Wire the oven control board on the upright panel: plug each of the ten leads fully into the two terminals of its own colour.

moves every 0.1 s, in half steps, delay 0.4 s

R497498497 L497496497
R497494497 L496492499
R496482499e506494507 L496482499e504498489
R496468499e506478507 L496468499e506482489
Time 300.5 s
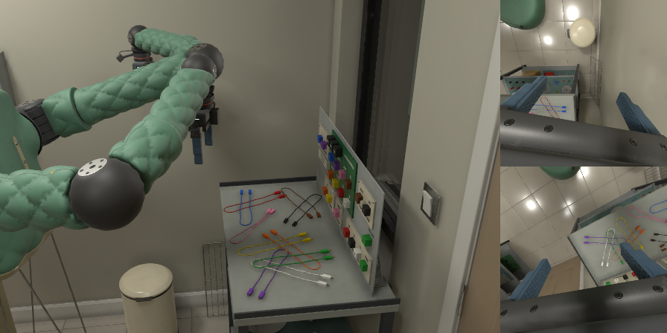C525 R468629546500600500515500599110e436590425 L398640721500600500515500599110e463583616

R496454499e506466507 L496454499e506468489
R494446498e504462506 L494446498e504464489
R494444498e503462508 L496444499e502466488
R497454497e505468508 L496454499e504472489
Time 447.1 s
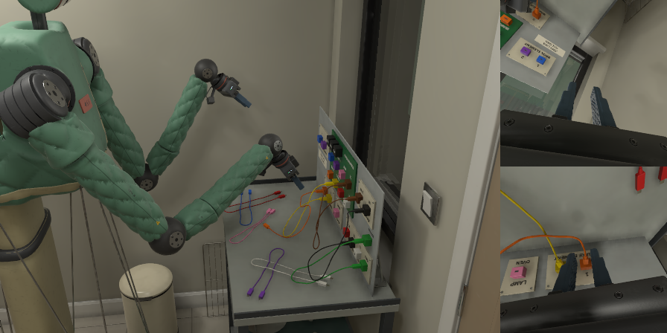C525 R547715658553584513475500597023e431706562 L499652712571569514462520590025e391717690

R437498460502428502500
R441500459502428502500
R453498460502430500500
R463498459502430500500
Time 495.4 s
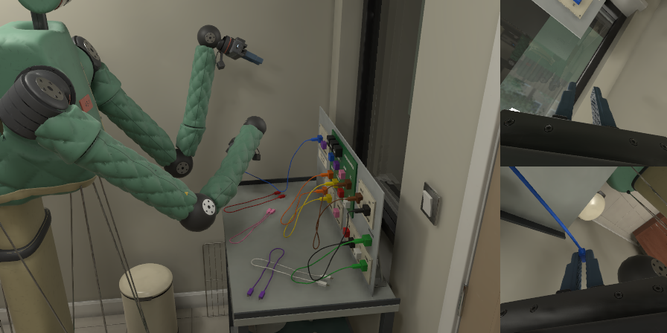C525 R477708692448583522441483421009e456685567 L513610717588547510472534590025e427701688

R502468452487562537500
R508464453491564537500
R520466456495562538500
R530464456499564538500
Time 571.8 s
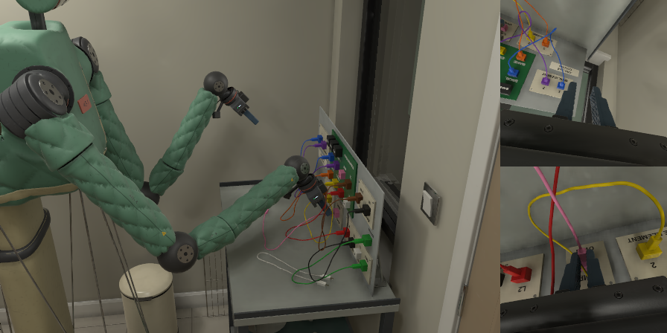C525 R568722620554584505491500600011e444699537 L506659687564574520470500596024e398718652

R526498502501500494500
R528498500
R524496500
hold
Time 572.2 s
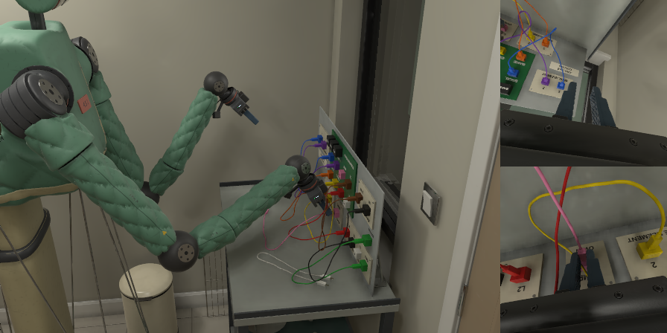C525 R568722620553584505491500600011e445699537 L506659687564574520470500595024e398718652

R512496499
R504496498500500498500
R500496498500500500500
R496496500
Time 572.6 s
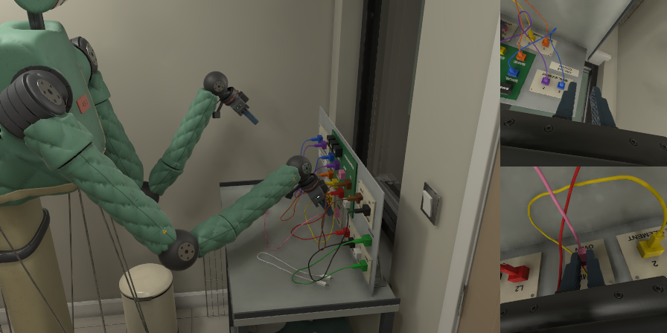C525 R569722621554584505491500600010e445698538 L506659687564574520470500595024e398718652

R496496500
hold
R496496498500500502500
hold
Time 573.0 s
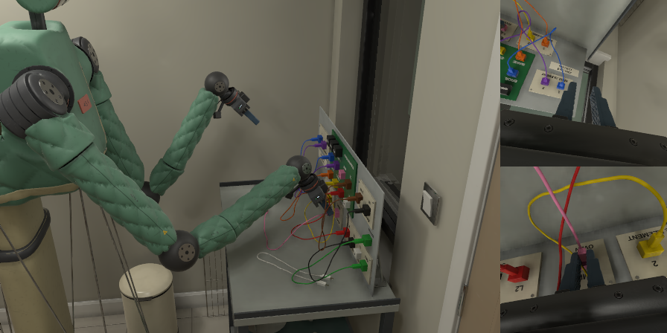C525 R569722621554584505491500600010e445699537 L507660687564574520470500595024e398718652

R496496498500500502512
hold
hold
hold
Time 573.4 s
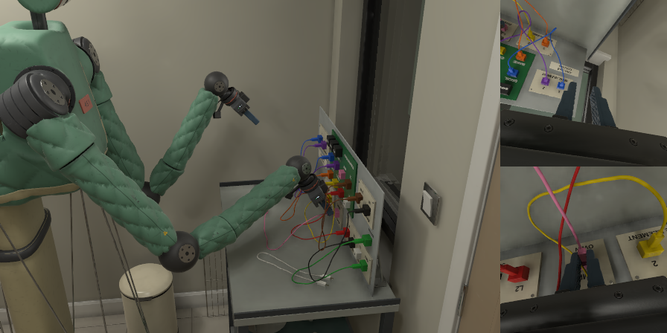C525 R569722621555584505491500600010e445699537 L506660687564574520470500595024e398718652

hold
hold
R496496500
R488492499
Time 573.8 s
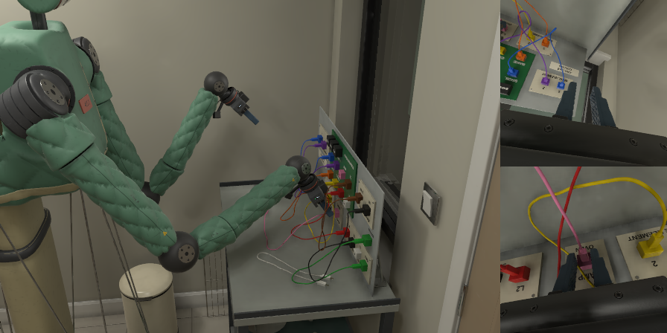C525 R569722620554584505491500600022e444699537 L506660687564574520470500595024e398718652

R476486498e503500494
R456476496500498500500
R436470498500492500500
R413470513500478500500
R399472531500464500500
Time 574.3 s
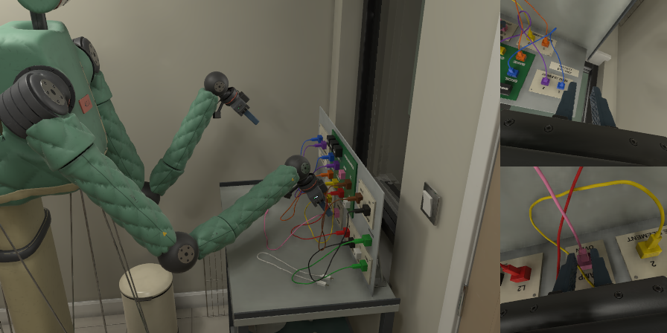C525 R568722620554584505491500600022e444699537 L506660687564574520470500595024e398718652

R400484548500448500500
R409494558500436500500
R414502563500432502500e507490460
R416502565500432502500
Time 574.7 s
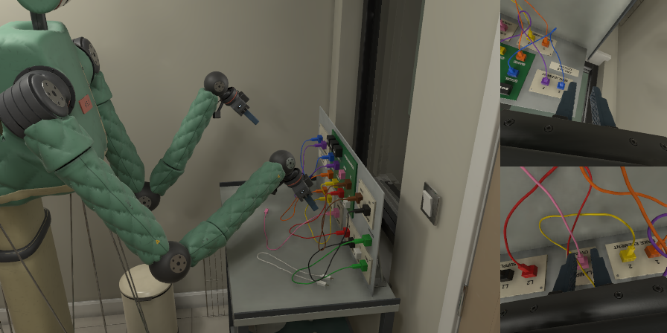C525 R552716622553584511479500598022e439703531 L506660687564574520470500596024e398718652

R418502565500430500500
R420504563502430500500
R424512564502430500500
R435526561502436502500
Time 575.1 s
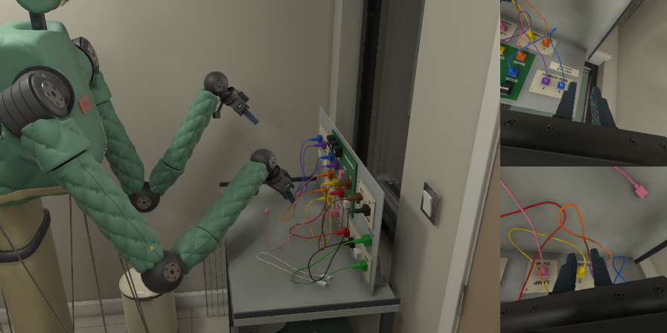C525 R533715635543584533438501578022e435704521 L506660687564574520470500595024e398718652

R462548545500454502500
R488558525500474500500
R499548510502488500500
R500530502
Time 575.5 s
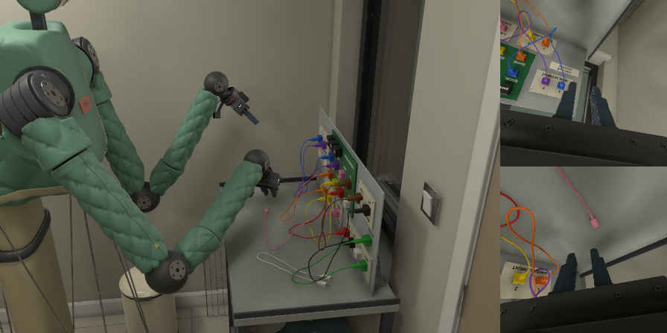C525 R518717647525584548410501544022e439701517 L506660687564574520470500595024e398718652

R498512500
R498502500
hold
hold
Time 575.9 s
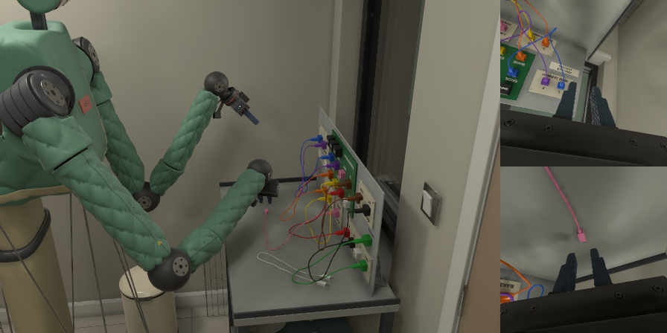C525 R514729653512584553402500522022e440700519 L506660687564574520470500595024e398718652

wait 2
R500500500
R500506504
R499518508498498500500
R501526510
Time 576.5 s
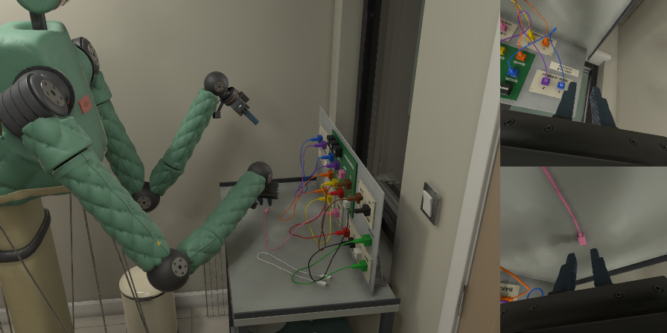C525 R514730653512584553402500522022e440701519 L506660687564574520470500595024e398718652

R501530510
R499530506
R498522504
R498512500
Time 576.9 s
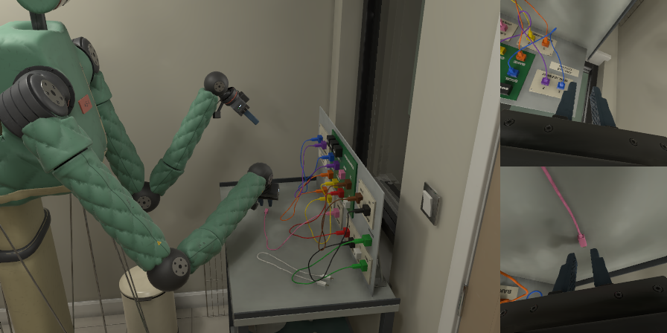C525 R514732654512584553402500521022e440701520 L506660687564574520470500595024e398718652

hold
hold
R498498500
hold
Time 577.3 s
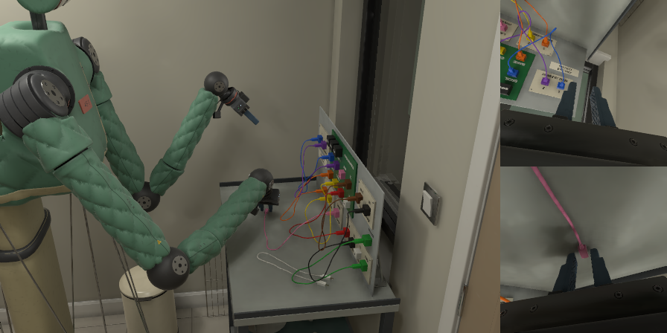C525 R515739656511584553402500521022e439702522 L506660687564574520470500595024e398718652

hold
hold
R498496500500500500477
hold
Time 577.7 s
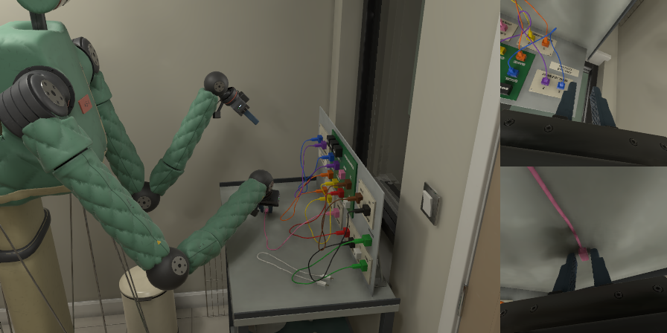C525 R515740656511584553402500521022e439702522 L506660687564574520470500595024e398718652

hold
hold
hold
hold
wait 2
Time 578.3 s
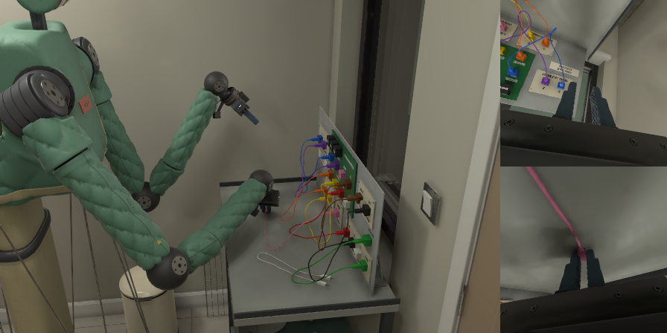C525 R515740656511584553402500521011e439702522 L506660687564574520470500595024e398718652

R499496508
R502492520
R503482536
R502464542
R499432532
R495402512
R499390488500508500500
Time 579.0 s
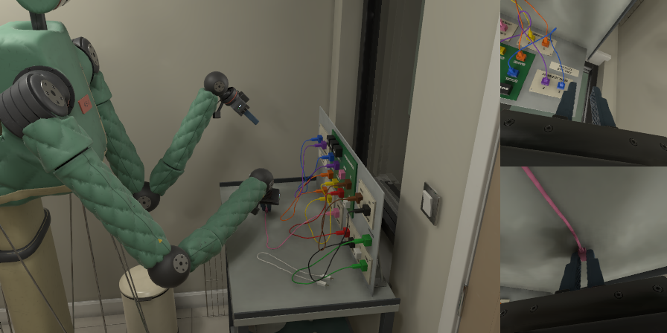C525 R515739659511584553402500521010e439702524 L506660687564574520470500595024e398718652

R505388470500518500500
R517400447500534500500
R528414428500548500500
R537422415500558500500
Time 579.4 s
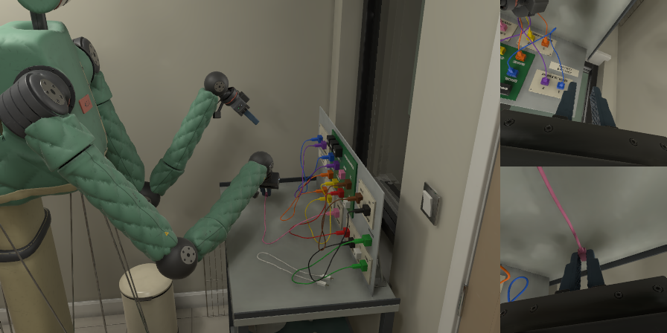C525 R515723665512584552402500522010e444699529 L506660687564574520470500596024e398718652

R542428411500560500500
R548432410500562500500
R552434412498560500500
R558436413498560500500
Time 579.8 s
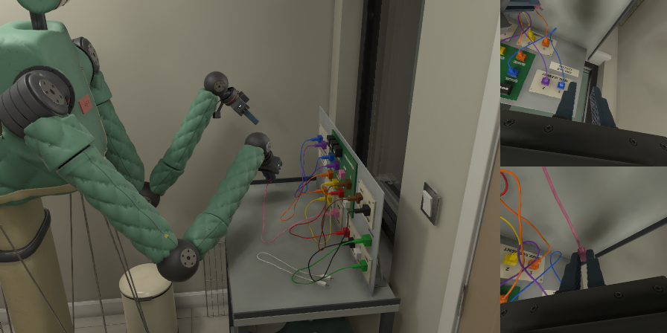C525 R520703652526584547413500549010e446697524 L506660687564574520470500596024e398718652

R562436415498558500500
R563438417498558500500
R567444420498556500500
R578468438498544500500
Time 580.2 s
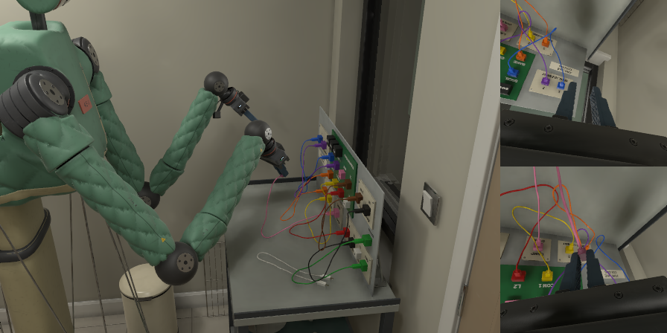C525 R529690635542584533438500579010e445697521 L506660687564574520470500595024e398718652

R588492461500530500500
R582510483500516500500
R568516498
R550510504
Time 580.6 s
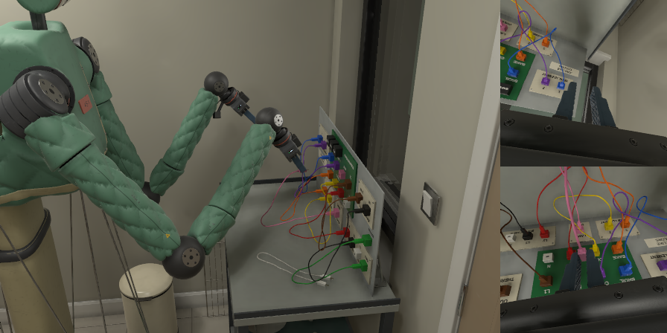C525 R543677618552585513476500597010e450694523 L506660687564574520470500595024e398718652

R530502505
hold
R500496500
R498496500
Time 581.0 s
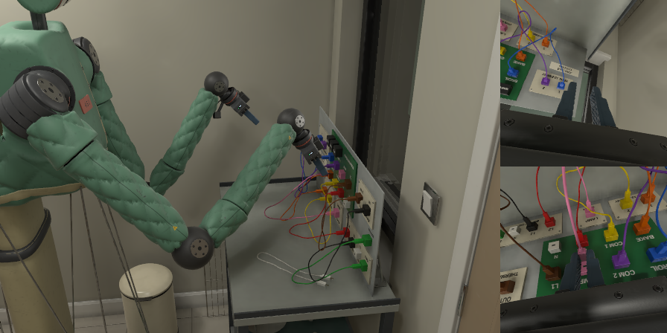C525 R562679613552585505491500600010e456689528 L506660687564574520470500595024e398718652

hold
hold
hold
hold
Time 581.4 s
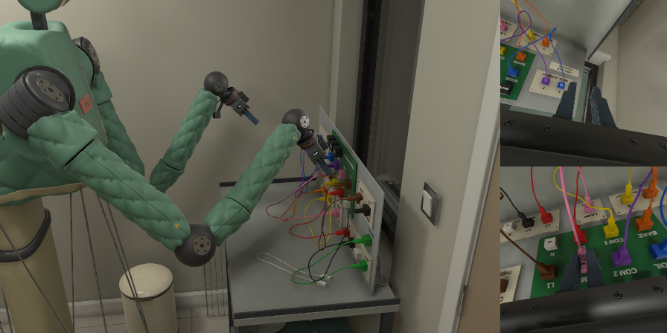C525 R565679613553585505491500600010e457688529 L506660687564574520470500595024e398718652

R498498500
hold
hold
hold
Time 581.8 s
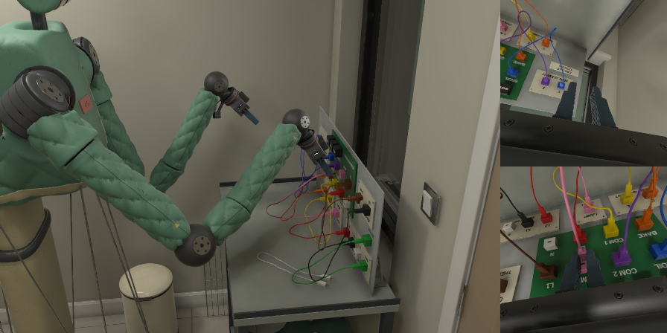C525 R565679613553585505490500600010e457688529 L506660687564574520470500595024e398718652

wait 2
R499496494
R501496488500502500500
R503496488
R503496494
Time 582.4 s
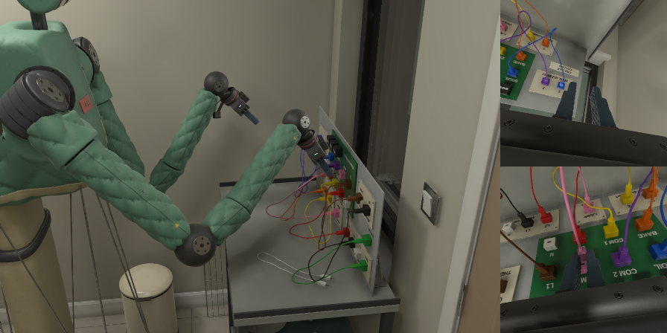C525 R565679613553585505490500600010e457688529 L506660687564574520470500595024e398718652

R504496500
R508498501
R508498501500500498500
R508500499
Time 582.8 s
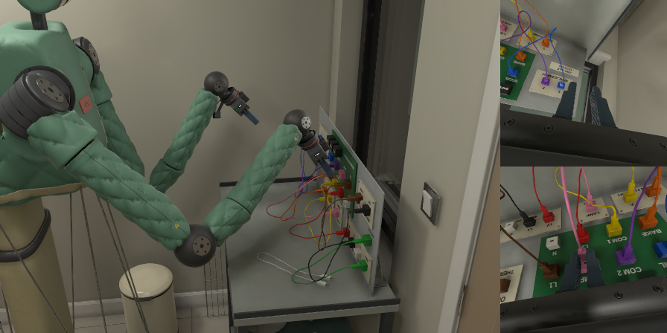C525 R566679611553585504491500600010e457688528 L506660687564574520470500595024e398718652

R508500501500500498500
R510498501500500498500
R516498501
R520498502
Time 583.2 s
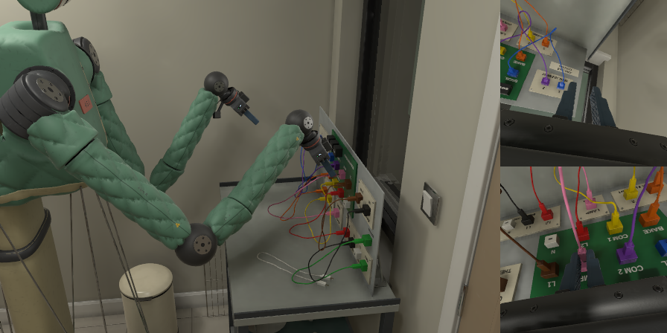C525 R568679612553585504491500600010e458687529 L506660687564574520470500595024e398718652

R524498502500500496500
R528498502
R524498502501500492500
hold
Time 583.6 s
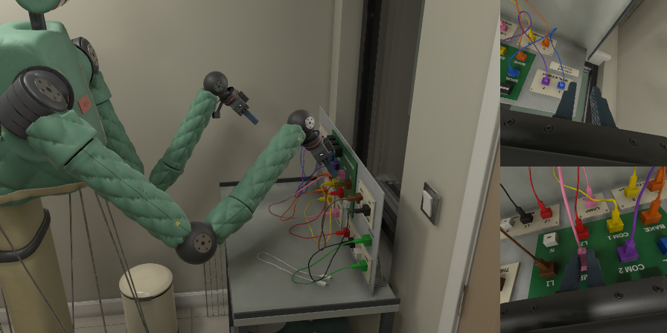C525 R569679612553585504491500600010e459686529 L506659687564574520470500595024e398718652

R512498499501500494500
R504498498
R498498500502500496500
R494498499502500498500
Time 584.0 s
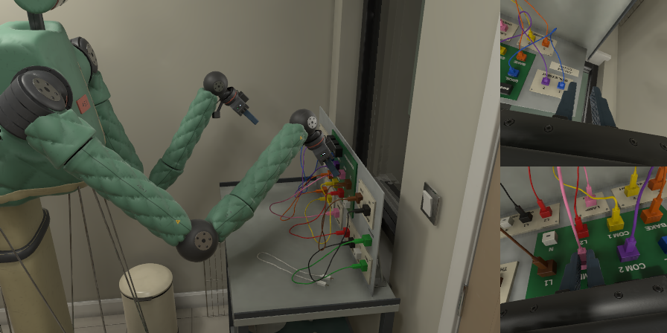C525 R570679612552585504491501600010e460685530 L506659687564574520470500596024e398718652

hold
hold
R494494499
hold
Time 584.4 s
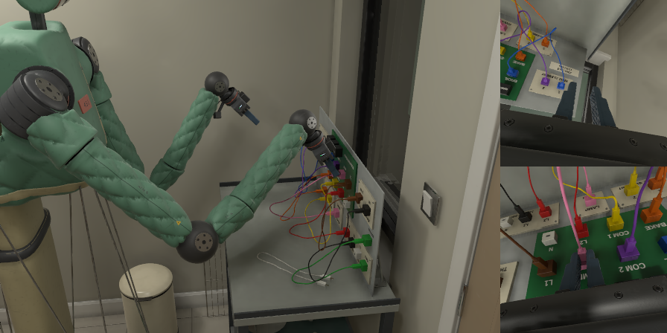C525 R570680612553585505491500600010e459686530 L507660687564574520470500595024e398718652

hold
hold
R494494499500500500513
hold
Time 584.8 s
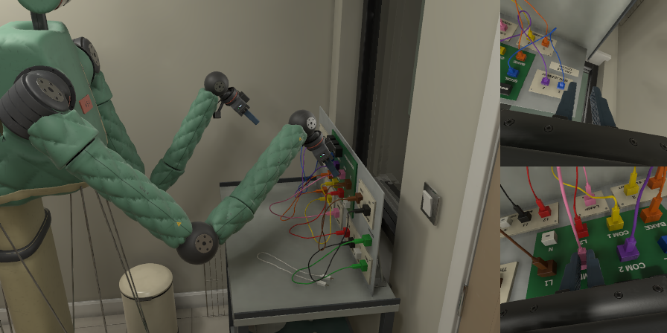C525 R570680612553584505491500600010e459687529 L506660687564574520470500595024e398718652

hold
hold
hold
hold
hold
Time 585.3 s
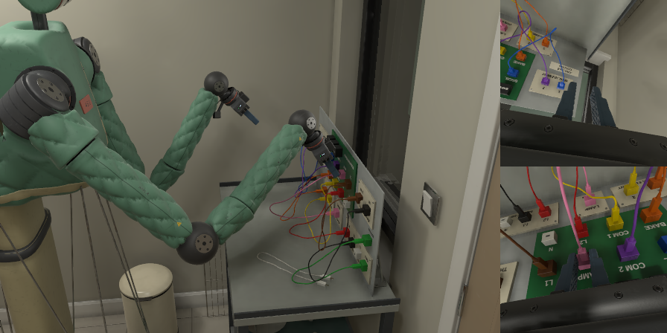C525 R570679612553584505491500600023e459687529 L506660687564574520470500595024e398718652

R490494497
R476488496
R453482492500502500500
R429476488500504500500
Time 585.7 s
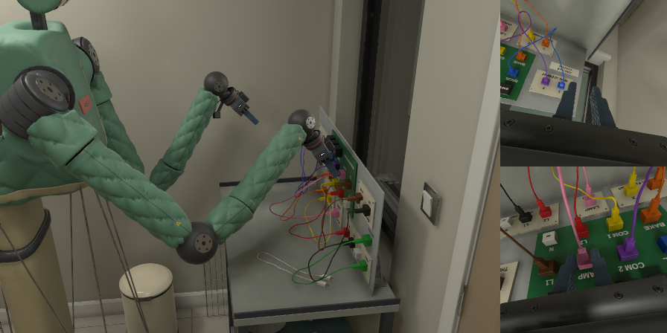C525 R570679612553585505491500600023e459686529 L506660687564574520470500595024e398718652

R406492476500512500500
R393518461498524500500
R396550451498532500500
R403572443500538500500e420556469
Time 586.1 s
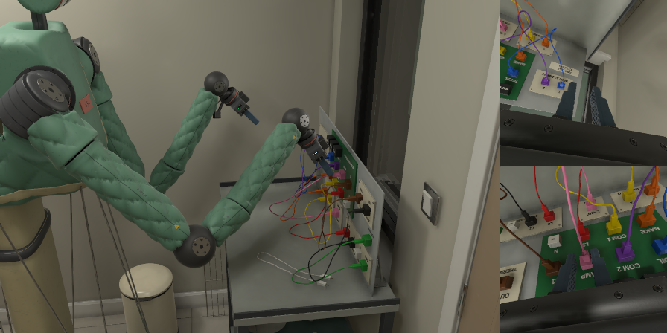C525 R563677611553585504492500600023e457688528 L506660687564574520470500596024e398718652

R407584440500540500500e414554468
R413582440500540500500e412550476
R411584440498542500500e407546480
R409586440498542500500e405544480
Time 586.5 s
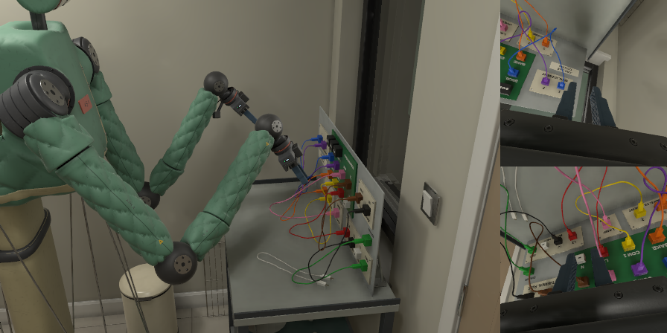C525 R541683602554584494511500599023e444698523 L506659687564574520470500596024e398718652

R414586446498538500500e407538482
R424592451500534500500e411532484
R443594465500526500500e425524487
R466586479498514500500
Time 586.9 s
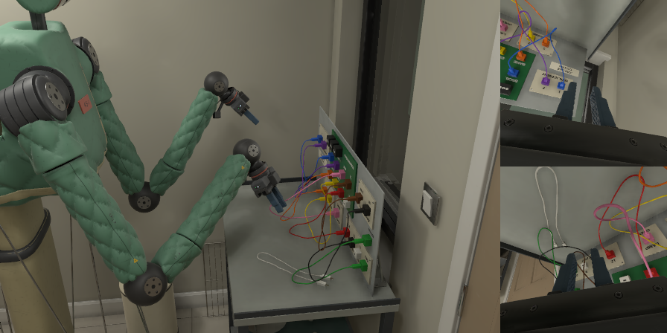C525 R522702589550584478540500592023e424710516 L506660687564574520470500596024e398718652

R485562491498506500500
R494540497
R498518502
R498504502
